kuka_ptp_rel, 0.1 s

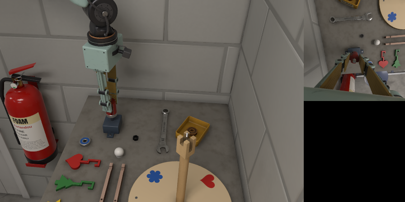R joints -31 38 102 0 40 -137, 690 398 126, 0 0 -100, -21 -98 0, 39. Torso joints 145. Base. Camera 924 -375 756, -9 78 -62, 99 11 0

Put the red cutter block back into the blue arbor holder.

PTP_REL {A1 -0.02, A2 0.14, A3 -0.08, A4 -0.07, A5 0.05, A6 0.08}
GRIP(49.3)
